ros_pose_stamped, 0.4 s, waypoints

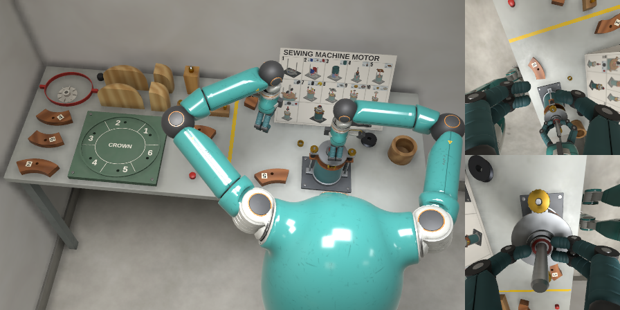R 413 -7 170, 2 0 -100, -100 -1 -2, 26, tips 0 -24 130, 12 19 131, -12 19 131. L 414 224 306, 0 0 -100, 95 -30 0, 33, tips 0 26 130, 12 -24 131, -12 -24 131. Base. Camera -562 209 1668, 52 7 -85, 12 -99 -1
right_pose: {position: {x: 0.4134, y: -0.0075, z: 0.1697}, orientation: {x: -0.711, y: 0.703, z: -0.007, w: 0.005}}
right_gripper: {position: 0.0264}
right_thumb: {thumb_x: 0.0000, thumb_y: -0.0241, thumb_z: 0.1295}
right_index: {index_x: 0.0115, index_y: 0.0193, index_z: 0.1306}
right_middle: {middle_x: -0.0115, middle_y: 0.0195, middle_z: 0.1306}
left_pose: {position: {x: 0.4141, y: 0.2237, z: 0.3062}, orientation: {x: 0.807, y: 0.591, z: 0.001, w: 0.001}}
left_gripper: {position: 0.0331}
left_thumb: {thumb_x: 0.0000, thumb_y: 0.0258, thumb_z: 0.1298}
left_index: {index_x: 0.0115, index_y: -0.0242, index_z: 0.1305}
left_middle: {middle_x: -0.0115, middle_y: -0.0245, middle_z: 0.1308}
base: {forward: 0.0000, left: 0.0000, turn_left: 0.000}

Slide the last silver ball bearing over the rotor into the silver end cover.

right_pose: {position: {x: 0.4142, y: -0.0074, z: 0.1706}, orientation: {x: -0.711, y: 0.703, z: -0.007, w: 0.004}}
right_gripper: {position: 0.0289}
right_thumb: {thumb_x: 0.0000, thumb_y: -0.0262, thumb_z: 0.1296}
right_index: {index_x: 0.0115, index_y: 0.0213, index_z: 0.1306}
right_middle: {middle_x: -0.0115, middle_y: 0.0214, middle_z: 0.1306}
left_pose: {position: {x: 0.4316, y: 0.2060, z: 0.2752}, orientation: {x: 0.808, y: 0.589, z: 0.001, w: 0.001}}
left_index: {index_x: 0.0115, index_y: -0.0246, index_z: 0.1309}
left_middle: {middle_x: -0.0115, middle_y: -0.0247, middle_z: 0.1309}
base: {forward: 0.0000, left: 0.0002, turn_left: 0.000}
